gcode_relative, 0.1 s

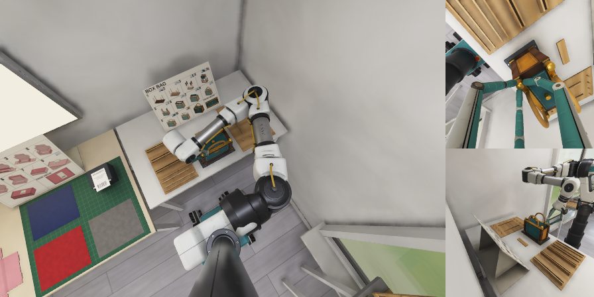R 382 -106 150, 0 -30 -95, 45 -85 27, 15, tips 0 -13 198, 13 7 199, -12 6 199. Base. Camera 30 -35 1127, 31 -18 -93, -50 -87 0

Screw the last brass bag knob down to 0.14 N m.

G91 G1 X0.0 Y0.0 Z0.0 A-0.2 B0.8 C1.3 S14.8
M100 (thumb) 0.0 -2.0 0.0
M100 (index) 3.1 1.1 0.1
M100 (middle) -3.1 1.1 0.0
